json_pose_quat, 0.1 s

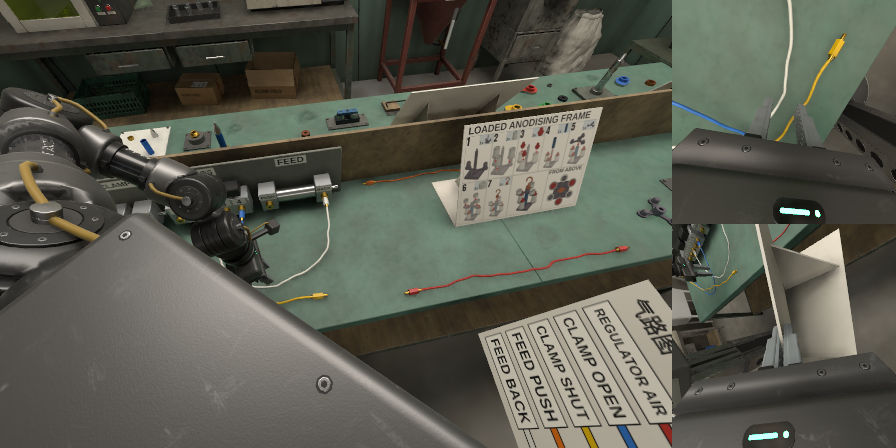R 330 -375 320, 6 62 -79, 53 -69 -50, 3. L 275 351 89, 19 -13 -97, -57 -82 0, 31. Base. Head 33 55. Camera 111 39 738, 48 31 -82, 54 -84 0
{"right": {"position": [0.330, -0.375, 0.320], "rotation": [0.305, -0.911, -0.252, -0.118], "gripper": 0.003}, "left": {"position": [0.275, 0.351, 0.089], "rotation": [0.035, 0.948, -0.297, 0.111], "gripper": 0.031}, "base": [0.000, 0.000, 0.000], "head": [0.574, 0.961]}

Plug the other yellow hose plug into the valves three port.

{"right": {"position": [0.330, -0.375, 0.321], "rotation": [0.308, -0.910, -0.252, -0.117], "gripper": 0.000}, "left": {"position": [0.292, 0.296, 0.083], "rotation": [0.043, 0.919, -0.377, 0.106]}}
